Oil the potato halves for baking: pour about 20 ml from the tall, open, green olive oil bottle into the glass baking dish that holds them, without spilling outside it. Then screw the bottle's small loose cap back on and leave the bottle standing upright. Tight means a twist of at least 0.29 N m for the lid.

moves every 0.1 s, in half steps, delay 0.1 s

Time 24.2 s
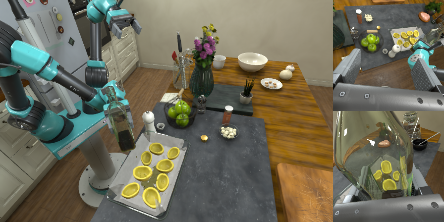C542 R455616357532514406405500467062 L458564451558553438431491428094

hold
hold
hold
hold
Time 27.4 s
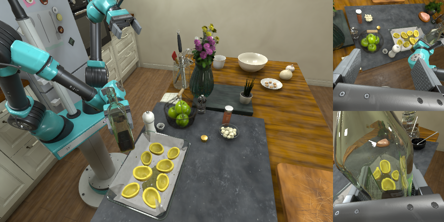C542 R454617356530516406405498469062 L458564451558553438431491428094

R490518480519512524500
R487520483521512525500
R488520487523512525500
R487522489525510524500
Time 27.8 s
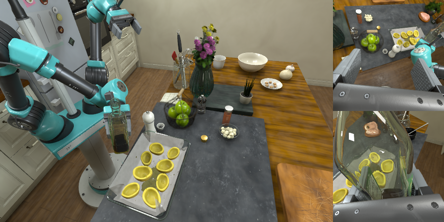C542 R452621352517534408404485476062 L458564451558553438431491428094

R488524493527506524500
R489526499529504523500
R492526502531504521500
R494528508531502516500
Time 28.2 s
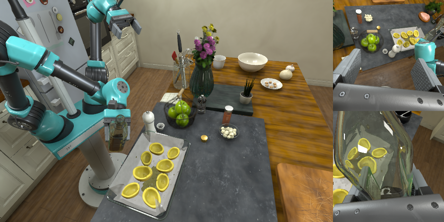C542 R450627351505556417407473476062 L458564451558553438431491428094

R495528512533500514500
R496526516533496514500
R499526519534496511500
R502526524536496509500
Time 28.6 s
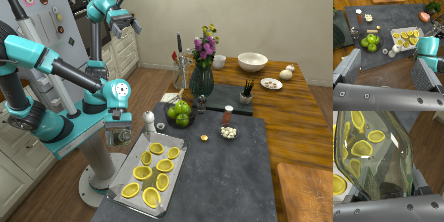C542 R449634354499575434410470467062 L458564451558553438431491428094

R505524528537494507500
R508522531536492503500
R513520532535492499500
R516520535534490497500
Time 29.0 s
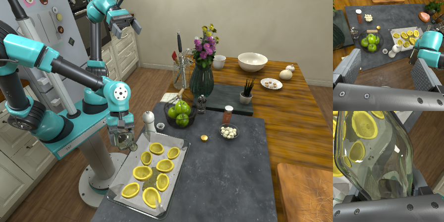C542 R450639360499590456413477456062 L458564451558553438431491428094

R518518537536490494500
R521514540535490492500
R523512537533492491500
R511508526531496500500
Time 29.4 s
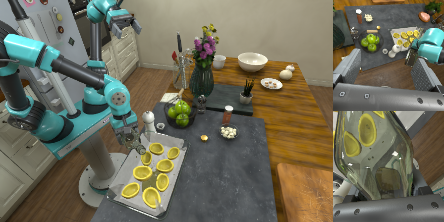C542 R455644369506598481416495446062 L458564451558553438431491428094

R499504513528500513500
R496502507523500517500
R497500505518500514500
R496500501515500510500
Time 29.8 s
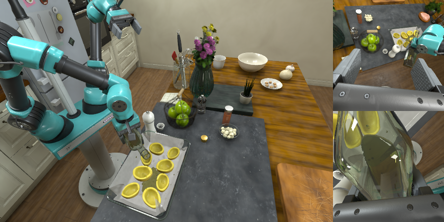C542 R455645372500600501417500444062 L458564451558553438431491428094

R496500501513500511500
R498500501513500509500
R500498500512500507500
R500498500510500506500
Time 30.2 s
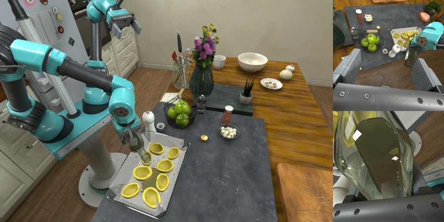C542 R455646372493599511417500444062 L458564451558553438431491428094

R500498500508500506500
R500500500505500505500
R500498500503500503500
R500498500502500501500
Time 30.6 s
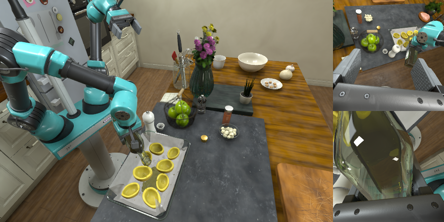C542 R455646372489598517417500444062 L458564451558553438431491428094

R499498498502500501500
hold
R500496500
hold
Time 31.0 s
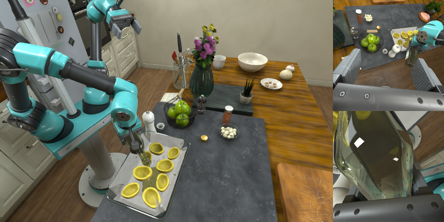C542 R455646372488598518417500444062 L458564451558553438431491428094

hold
R500496500498500499500
R500496500493500496500
R500496500490500492500
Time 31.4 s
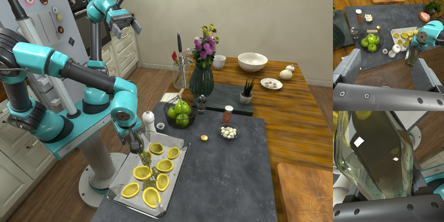C542 R455646372489598516417500444062 L458564451558553438431491428094

R500494500487500491500
R502494499482500488500
R503494497477500485500
R505492495474500482500
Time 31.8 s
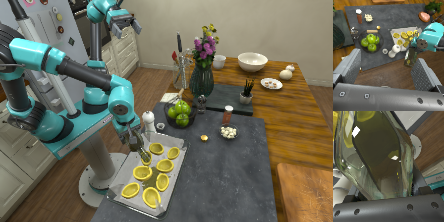C542 R455645372497600504417500444062 L458564451558553438431491428094

R502492491475500484500
R491488482472502495500
R481484470470506504500
R478482465469508508500
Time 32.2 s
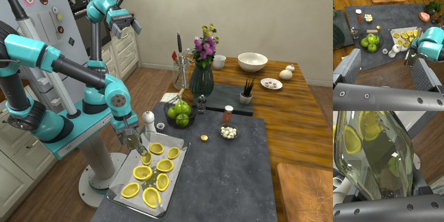C542 R454644368504598482416494446062 L458564451558553438431491428094

R479480462467510509500
R482478465467510507500
R487476468466508503500
R490474470465506501500
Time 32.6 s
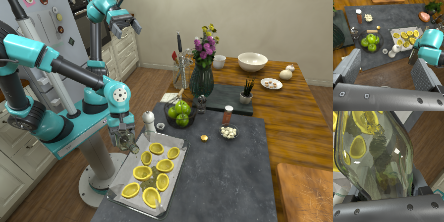C542 R450640360498591458413477456062 L458564451558553438431491428094

R492474471466506497500
R495472474467506494500
R498470478467506492500
R500470484468504490500
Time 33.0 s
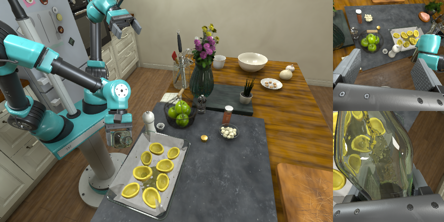C542 R449634354498576435411470467062 L458564451558553438431491428094

R503470487468502488500
R504470491469500486500
R507472494471500483500
R508472498472498481500
